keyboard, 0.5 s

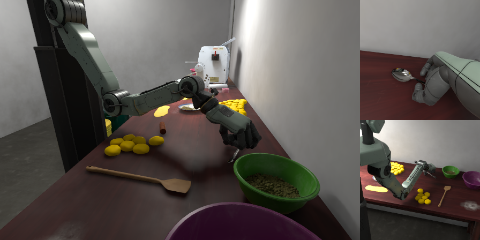R 202 306 564, 28 96 4, 70 -18 -69, 15, tips 22 32 129, 23 80 131, 8 52 89, -13 48 80. Camera 316, 0 34 94, 100 1 0

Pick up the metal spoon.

> a17 s18 i3 e3 j6 x1
